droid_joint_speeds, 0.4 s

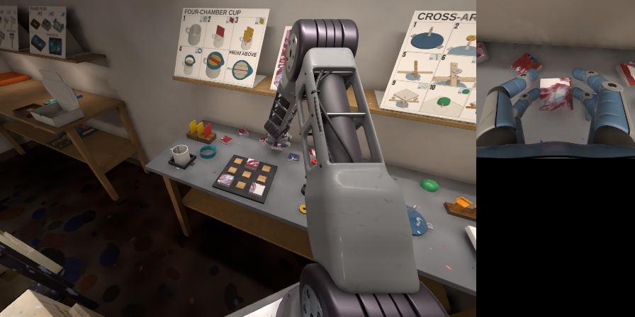R joints 20 53 96 50 -18 55, 957 -315 70, 54 -45 -71, -64 -77 0, 52, tips 18 -34 147, 18 34 146, -18 35 147, -18 -34 146. Torso joints 445. Base. Head -20 40. Camera 275 160 625, 72 -26 -64, -35 -94 0

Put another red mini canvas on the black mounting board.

[-0.05, -0.30, 0.67, -1.71, -0.19, 1.00, 0.57, 0.000, 0.000, 0.000, 0.000, 0.000, 0.000, 0.000, 0.000, 0.000, 0.000, 0.000, 0.000, 0.000, 0.000, 0.000, 0.000, 0.00, 0.00]
